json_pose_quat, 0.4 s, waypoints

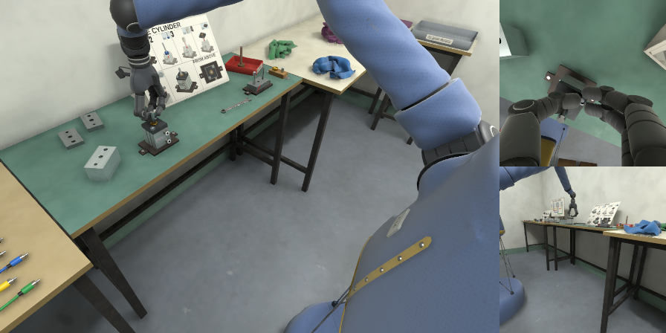R 936 -143 896, 1 0 -100, 29 -96 1, 2, tips 0 -14 159, 15 7 158, -15 14 161. Base. Camera 276 383 1420, 34 -64 -69, -87 -50 4
{"arm": {"position": [0.936, -0.143, 0.896], "rotation": [0.002, 0.990, 0.144, 0.003], "gripper": 0.002, "thumb": [0.000, -0.014, 0.159], "index": [0.015, 0.007, 0.158], "middle": [-0.015, 0.014, 0.161]}, "base": [0.000, 0.000, 0.000]}

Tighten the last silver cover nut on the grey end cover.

{"arm": {"position": [0.936, -0.148, 0.894], "rotation": [0.001, 0.983, -0.182, 0.002], "gripper": 0.000, "thumb": [0.000, -0.004, 0.153], "index": [0.015, 0.002, 0.156], "middle": [-0.015, 0.002, 0.155]}}
